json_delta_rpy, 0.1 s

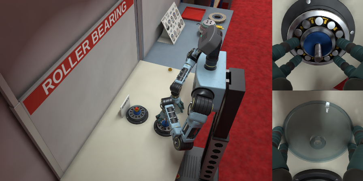R 241 -150 12, 0 0 -100, -99 16 0, 112, tips 19 -68 129, 19 69 129, -19 69 129, -19 -68 130. L 277 40 58, 0 0 -100, -93 -37 0, 59, tips 19 38 120, 19 -38 120, -19 -38 120, -19 38 120. Base. Camera 146 1085 1499, 21 -66 -72, -97 -25 -5

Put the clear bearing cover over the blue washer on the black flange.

{"right": {"position": {"x": 0.0, "y": 0.3, "z": 3.1}, "grip": 0.95}, "left": {"position": {"x": 1.8, "y": 14.8, "z": 0.7}, "rotation": {"roll": 0.3, "pitch": 0.0, "yaw": 0.0}, "grip": 0.54}}
